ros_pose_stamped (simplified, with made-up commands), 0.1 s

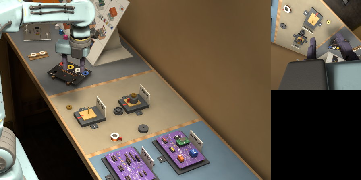R 372 80 219, -1 -7 -100, -75 66 -4, 45. Camera -133 -1016 1057, 44 67 -60, 87 -49 9
pose: {position: {x: 0.3718, y: 0.0800, z: 0.2188}, orientation: {x: 0.410, y: -0.911, z: 0.030, w: 0.017}}
gripper: {position: 0.0450}

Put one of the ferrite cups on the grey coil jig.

pose: {position: {x: 0.3956, y: 0.0801, z: 0.1978}, orientation: {x: 0.548, y: -0.835, z: 0.042, w: 0.038}}
